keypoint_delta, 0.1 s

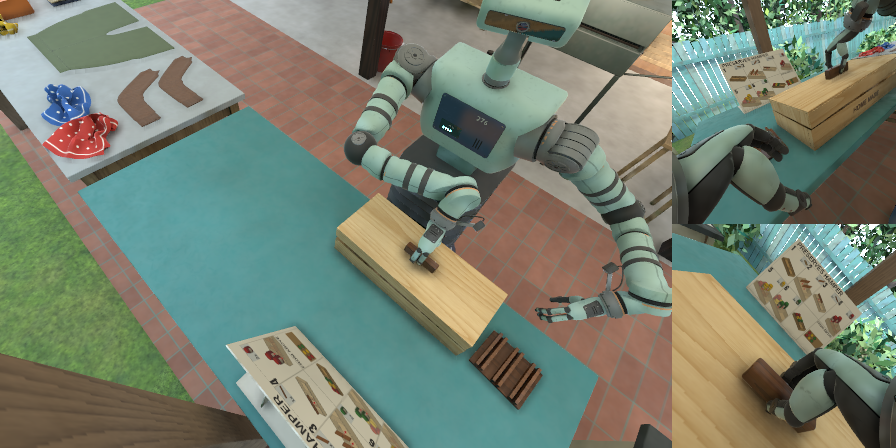R 280 740 393, 0 100 -1, -69 -1 -72, 14, tips 13 25 104, 17 51 105, 3 52 105. L 618 779 282, -33 86 39, 84 8 54, 52, tips 12 -7 105, 18 -72 105, 4 -72 105. Base. Camera 1646, 6 83 55, 100 -7 0

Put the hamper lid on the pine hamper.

R499498501491500489510501509t504535482i500477489m501488495 L500500501504500502496499497t500500500i500500500m500500500 B500500500
